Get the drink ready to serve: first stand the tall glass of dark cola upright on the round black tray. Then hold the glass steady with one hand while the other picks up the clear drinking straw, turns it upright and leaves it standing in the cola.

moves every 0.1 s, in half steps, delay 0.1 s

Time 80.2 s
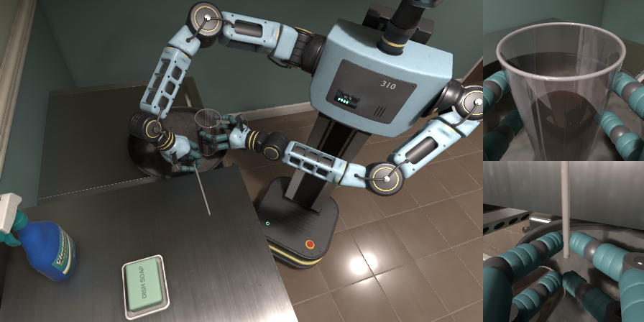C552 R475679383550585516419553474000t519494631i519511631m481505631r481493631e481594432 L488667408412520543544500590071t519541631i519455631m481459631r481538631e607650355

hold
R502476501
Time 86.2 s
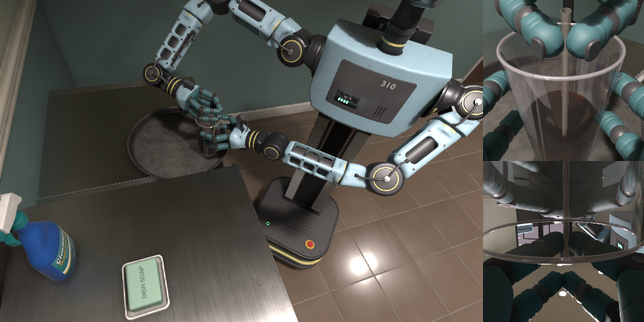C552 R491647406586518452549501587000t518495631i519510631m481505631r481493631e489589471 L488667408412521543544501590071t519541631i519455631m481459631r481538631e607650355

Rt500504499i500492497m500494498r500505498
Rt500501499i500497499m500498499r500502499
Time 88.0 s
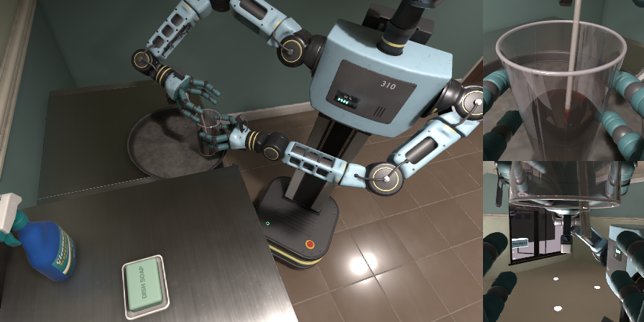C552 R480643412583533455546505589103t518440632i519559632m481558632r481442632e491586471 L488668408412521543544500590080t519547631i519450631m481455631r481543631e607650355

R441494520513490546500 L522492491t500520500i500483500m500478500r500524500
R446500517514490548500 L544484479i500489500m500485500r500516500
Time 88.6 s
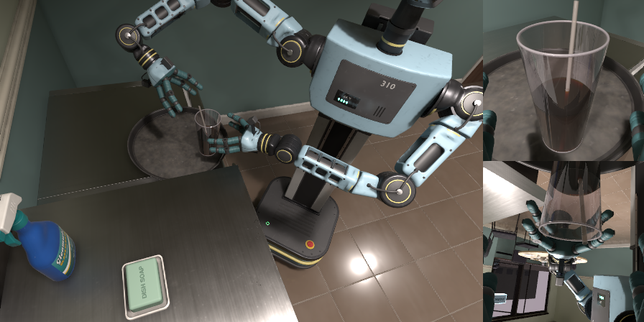C552 R465644416567567467535512593112t518434631i519566631m481565631r481434631e492582470 L500664402412522542543500590112t519567631i519434631m481434631r481566631e619655348

R452522505512492549500 L597434456491488480500
R454528505512492549500 L589426460487484472500
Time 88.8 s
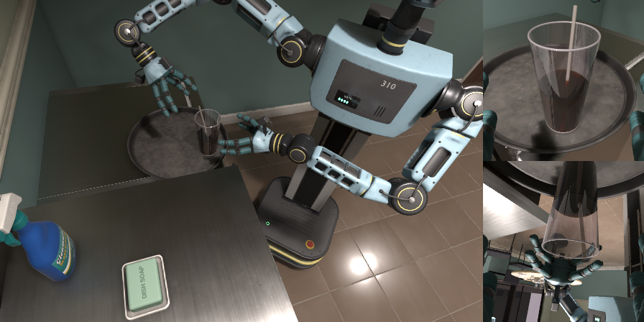C552 R461646416558576470531513594112t518434631i519566631m481566631r481434631e492580469 L508659398412527540541500591112t519567631i519434631m481434631r481566631e626656345

R453532501512490549500 L574428466487482470500
R454538499512490551500 L559438472487484472500
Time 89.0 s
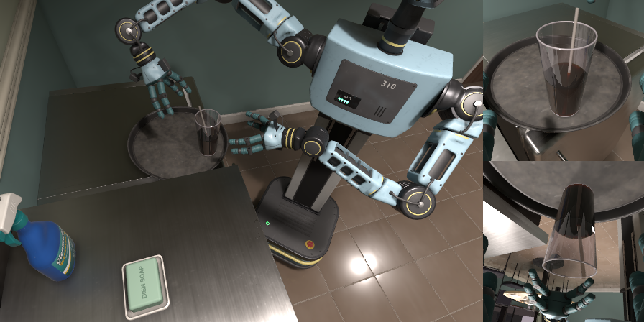C552 R457649416548584474526514595112t518434631i519566631m481566631r481434631e493578469 L514653395413536535537500593112t519567631i519434631m481434631r481566631e628656343

R456538496512490551500 L539458483
R456538496512490551500 L522476491495494489500
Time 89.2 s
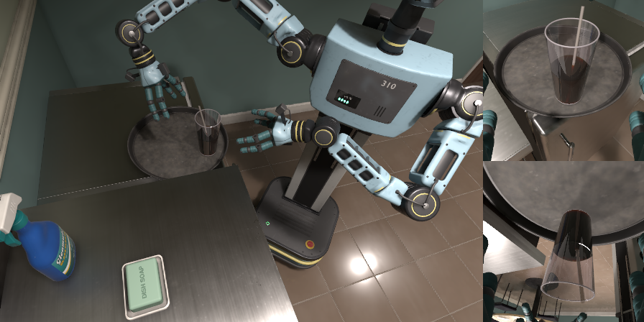C552 R452653416537591478522514597112t518434631i519566631m481566631r481434631e493577468 L518650393414542530533500594112t519567631i519434631m481434631r481566631e628654341

R458540498510490551500
R458540498510490551500
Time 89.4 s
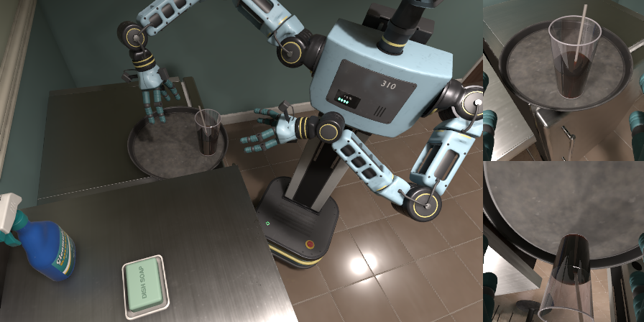C552 R448656416524595482517514598112t518434631i519566631m481566631r481434631e493576467 L519649393415544529532500595112t519567631i519434631m481434631r481566631e627653340

R458540498510492549500
R458540498512492549500e504476474
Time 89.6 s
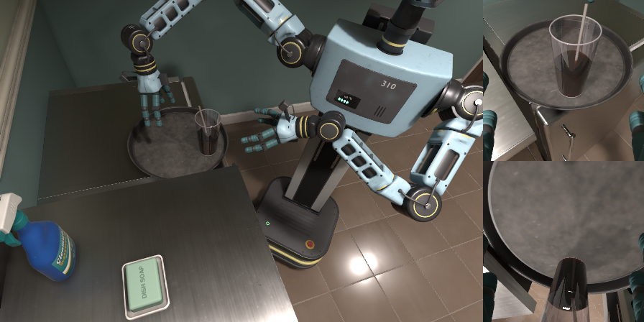C552 R444659416512598486513513598112t518434631i519566631m481566631r481434631e494574466 L519648393415544529532500595112t519567631i519434631m481434631r481566631e627653340

R458540496512492549500
R458542496512490551500
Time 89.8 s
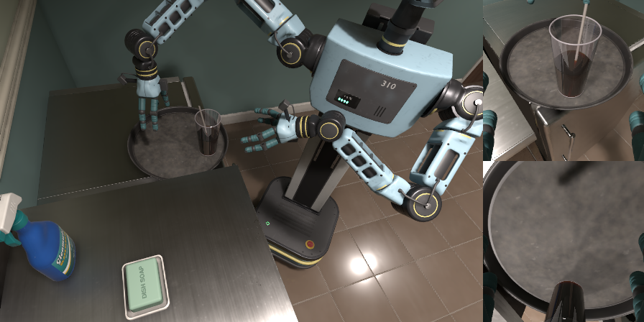C552 R440663415499599489509511599112t518434631i519566631m481566631r481434631e494572464 L519648393415544529532500595112t519567631i519434631m481434631r481566631e627653340

R458542496512490551500
R458542498512490551500
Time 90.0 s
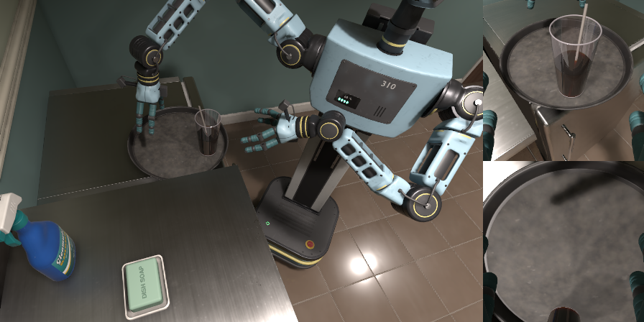C552 R436666415485599492505508600112t518434631i519566631m481566631r481434631e494570460 L519648392415544529532500595112t519567631i519434631m481434631r481566631e627653340

R458542498510490549500
R458540498510490549500e495476394
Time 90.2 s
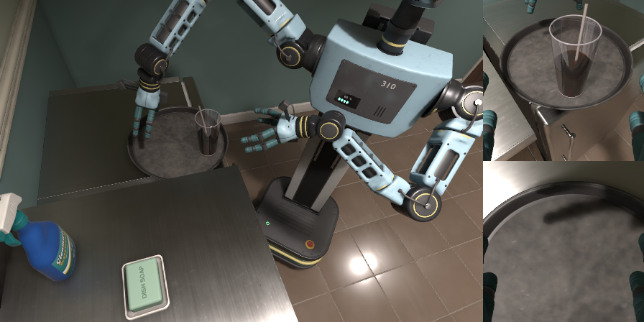C552 R432670415472596495501505600112t518434631i519566631m481566631r481434631e494568455 L519648393415544529532500595112t519567631i519434631m481434631r481566631e627653340

R462538497509492545500e496482378
R472534494507492537500e500490370
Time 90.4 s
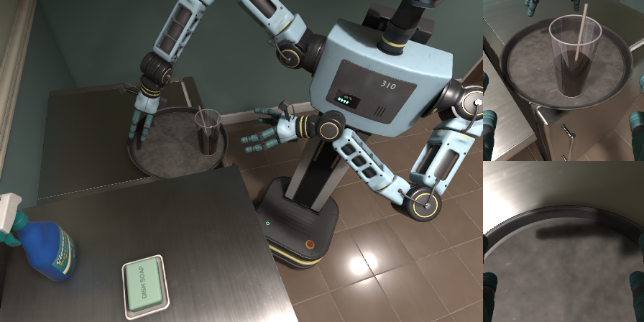C552 R428673415459591497498502600112t518434631i519566631m481566631r481434631e494566446 L519648393415544529532500595112t519567631i519434631m481434631r481566631e627653340

R486524495504494524500
hold
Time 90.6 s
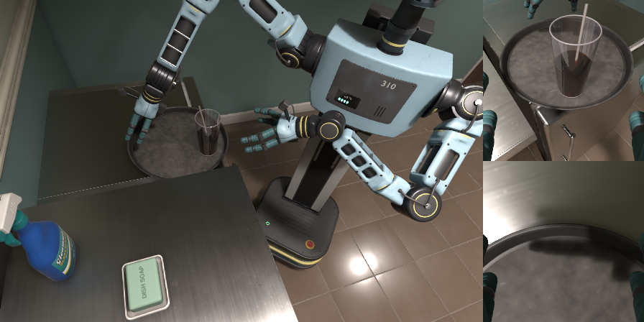C552 R425675414452587498496501600112t518434631i519566631m481566631r481434631e494566437 L519649392415544529532500595112t519567631i519434631m481434631r481566631e627653340

R502506500501498504500
hold
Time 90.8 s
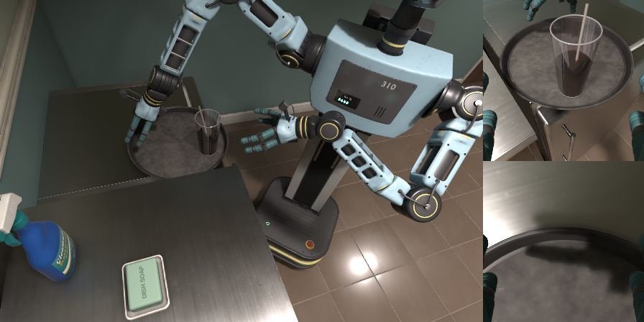C552 R425676414450587498496500600112t518434631i519566631m481566631r481434631e494566434 L519648392415544529532500595112t519567631i519434631m481434631r481566631e627653340

R502500501
hold
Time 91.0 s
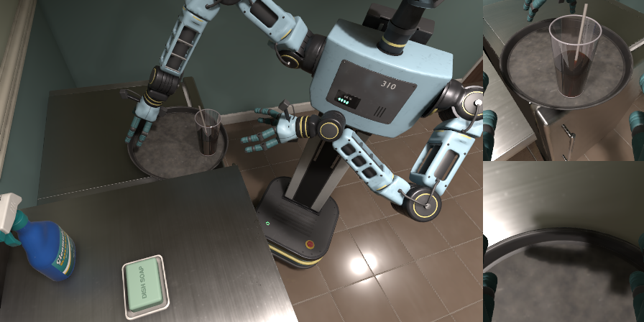C552 R425676414450587498495500600112t518434631i519566631m481566631r481434631e494566434 L519648393415544529532500595112t519567631i519434631m481434631r481566631e627653340

hold
R504512501e490512511
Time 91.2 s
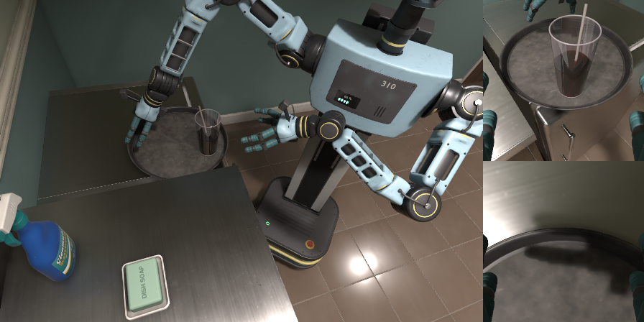C552 R425676414450587498495500600112t518434631i519566631m481566631r481434631e494566434 L519648393415544529532500595112t519567631i519434631m481434631r481566631e627653340

R503528503e478526528
R503546503e466544545
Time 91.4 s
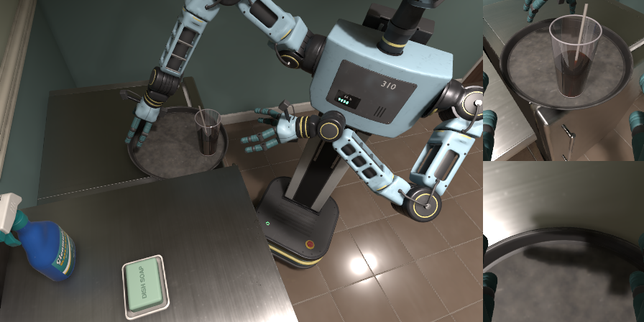C552 R425678414450587498495500600112t518434631i519566631m481566631r481434631e493567435 L519648392415544529532500595112t519567631i519434631m481434631r481566631e627653340

R500556502e461556550
R492554500 L502500501
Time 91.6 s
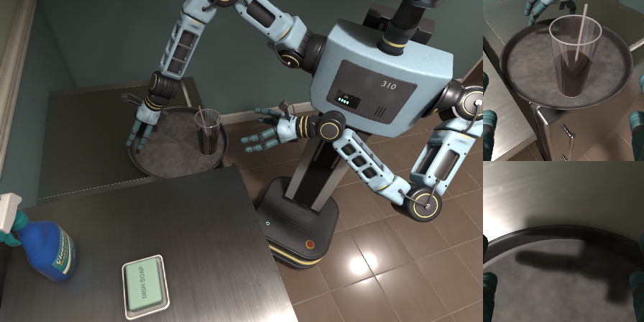C552 R425682414451587498496500600112t518434631i519566631m481566631r481434631e490571439 L519648393415544529532500595112t519567631i519434631m481434631r481566631e627653340

R482544500
R473528498
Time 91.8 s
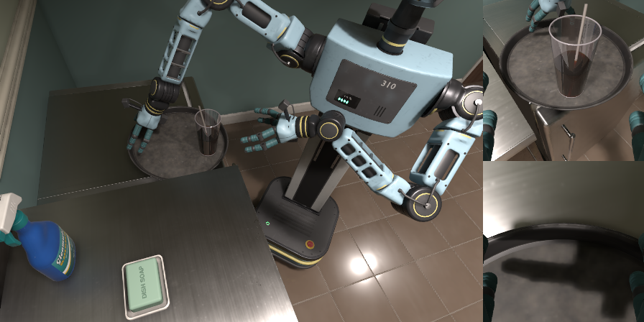C552 R424687414450587498496500600112t518434631i519566631m481566631r481434631e487576441 L519648393415544529532500595112t519567631i519434631m481434631r481566631e627653340

R465514500
R459504500
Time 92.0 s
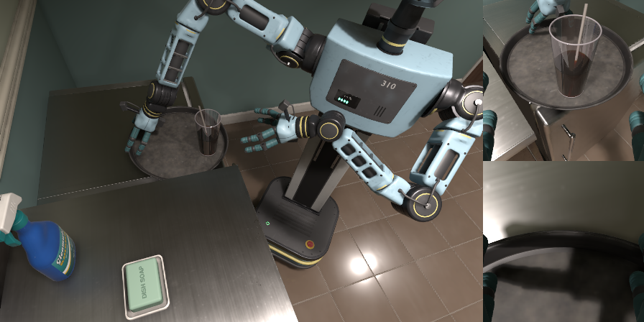C552 R421688414450587498496500600112t518434631i519566631m481566631r481434631e486578440 L519649392415544529532500595112t519567631i519434631m481434631r481566631e627653340

R452500499
R444498499
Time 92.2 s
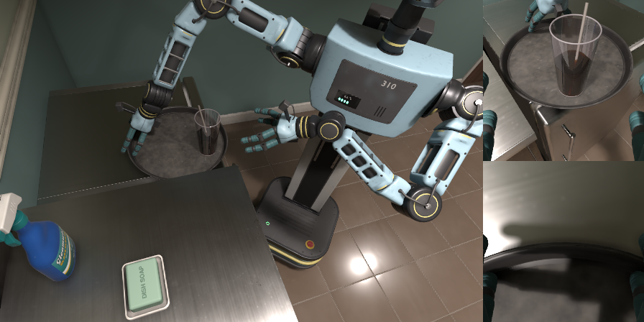C552 R418689414451587498496500600112t518434631i519566631m481566631r481434631e485580439 L519648392415544529532500595112t519567631i519434631m481434631r481566631e627653340

R436498499
R432500500
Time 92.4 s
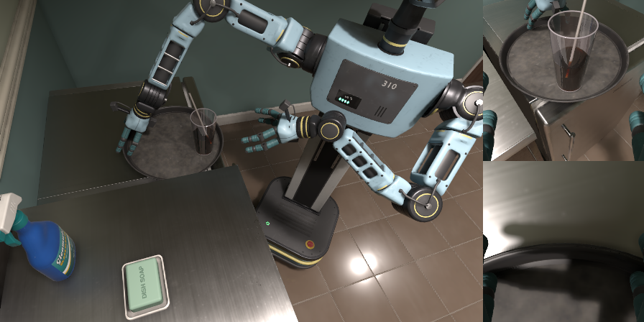C552 R413688414451587498496500600112t518434631i519566631m481566631r481434631e484583441 L519648393415544529532500595112t519567631i519434631m481434631r481566631e627653340

R432500500
R442500499
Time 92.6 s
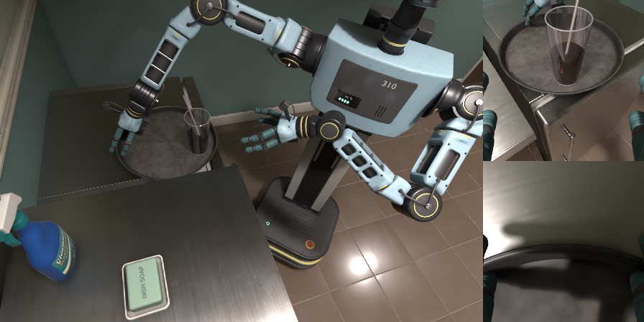C552 R407689413451587498495500600112t518434631i519566631m481566631r481433631e482587443 L519648393415544529532500595112t519567631i519434631m481434631r481566631e627653340

R453496501
R474476502
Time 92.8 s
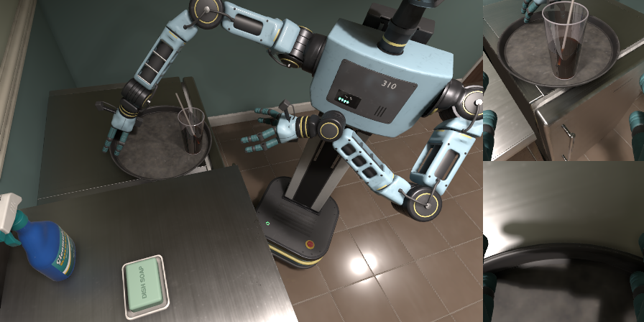C552 R403689413451587498495500600112t518434631i519566631m481566631r481433631e481591444 L519648393415544529532500595112t519567631i519434631m481434631r481566631e627653340

R494452501
R516420500
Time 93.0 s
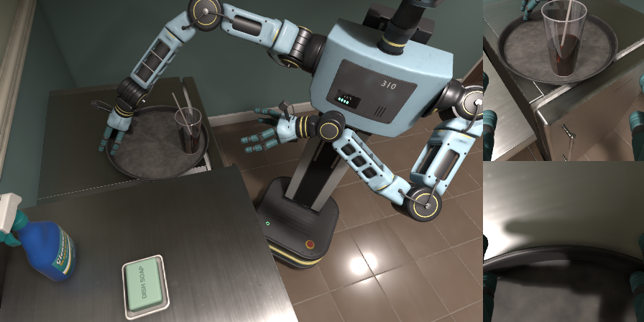C552 R401686413451587498496500600112t518434631i519566631m481566631r481434631e481591445 L519649392415544529532500595112t519567631i519434631m481434631r481566631e627653340

R539396501
R558382503e547400524
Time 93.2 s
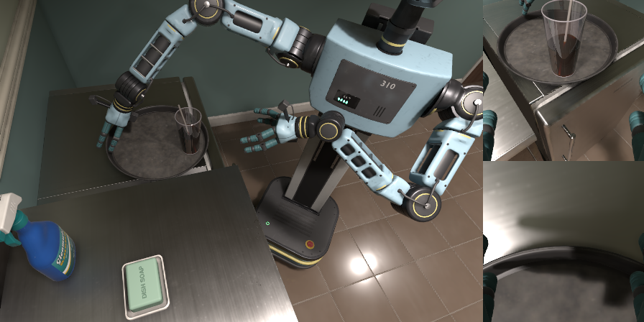C552 R403679413450587497495500600112t518434631i519566631m481566631r481434631e483585448 L519649393415544529532500595112t519567631i519434631m481434631r481566631e627653340

R569382506e557396522
R568398509
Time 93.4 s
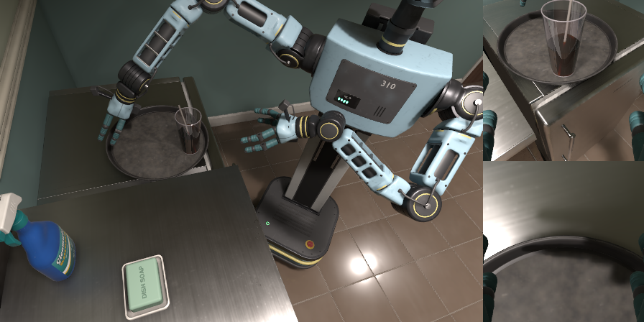C552 R408669413450586497495501600112t518434631i519566631m481566631r481434631e488576449 L519649393415544529532500595112t519567631i519434631m481434631r481566631e627653340

R558418509
R539448507
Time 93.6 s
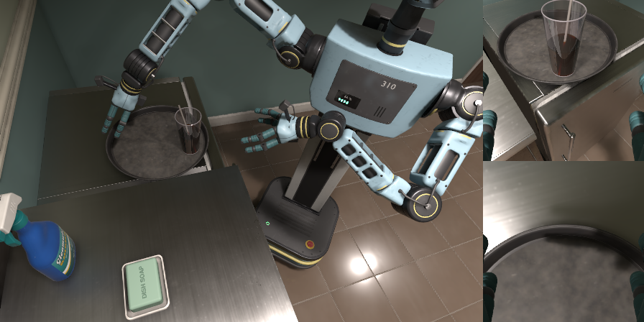C552 R413662413450586497495500600112t518434631i519566631m481566631r481434631e492569451 L519648392415544529532500595112t519567631i519434631m481434631r481566631e627653340

R522472505
hold
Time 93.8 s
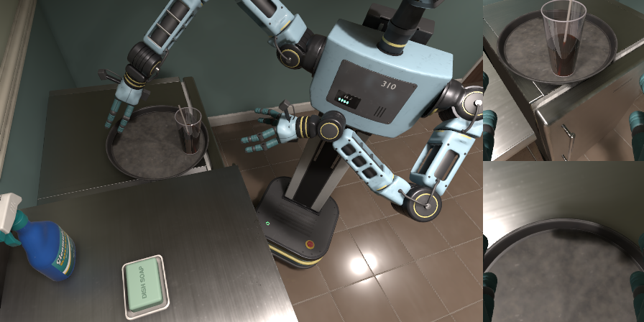C552 R415659414450586497495500600112t518434631i519566631m481566631r481434631e494567452 L519648393415544529532500595112t519567631i519434631m481434631r481566631e627653340

hold
hold
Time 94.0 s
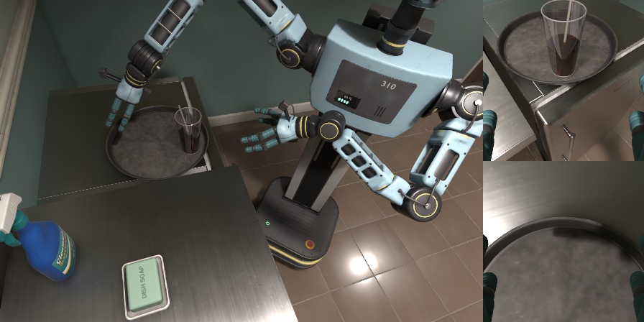C552 R415659414450587498496500600112t518434631i519566631m481566631r481434631e494567452 L519649393415544529532500595112t519567631i519434631m481434631r481566631e627653340

hold
hold
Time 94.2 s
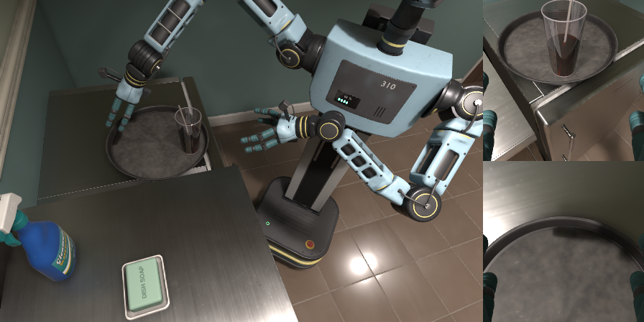C552 R416659414450587498496500600112t518434631i519566631m481566631r481434631e494567452 L519649393415544529532500595112t519567631i519434631m481434631r481566631e627653340

hold
hold
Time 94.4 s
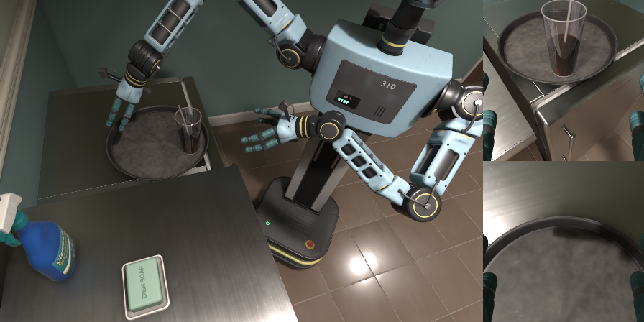C552 R416659414450587498496500600112t518434631i519566631m481566631r481434631e494567452 L519649393415544529532500595112t519567631i519434631m481434631r481566631e627653340

hold
hold
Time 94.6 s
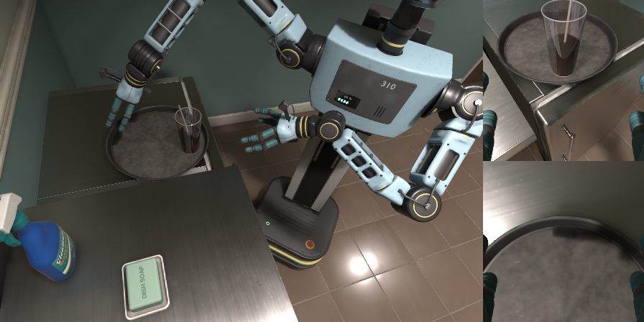C552 R416659414450587498496500600112t518434631i519566631m481566631r481434631e494567452 L519649393415544529532500595112t519567631i519434631m481434631r481566631e627653340

hold
hold
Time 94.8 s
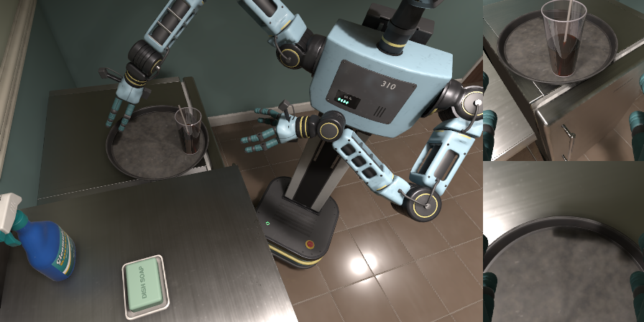C552 R416659414450587498496500600112t518434631i519566631m481566631r481434631e494567452 L519649393415544529532500595112t519567631i519434631m481434631r481566631e627653340

hold
hold
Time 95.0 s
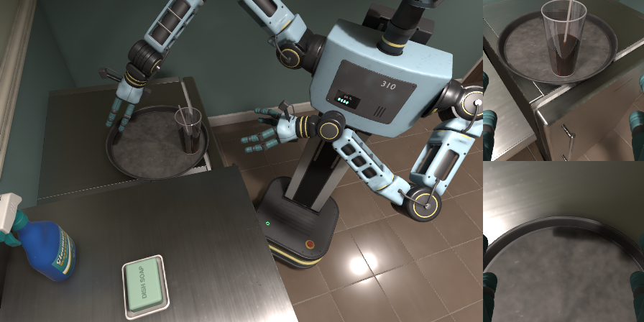C552 R416659414450587498496500600112t518434631i519566631m481566631r481434631e494567452 L519649393415544529532500595112t519567631i519434631m481434631r481566631e627653340

hold
hold
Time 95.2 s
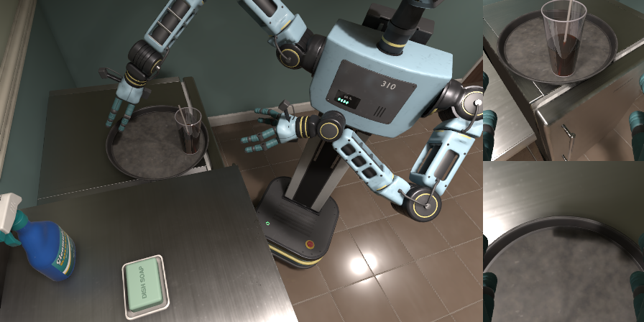C552 R416659414450587498496500600112t518434631i519566631m481566631r481434631e494567452 L519649393415544529532500595112t519567631i519434631m481434631r481566631e627653340

hold
hold
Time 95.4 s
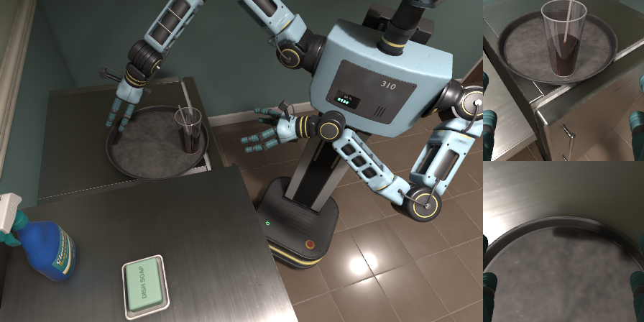C552 R416659414450587498496500600112t518434631i519566631m481566631r481434631e494567452 L519649393415544529532500595112t519567631i519434631m481434631r481566631e627653340

done
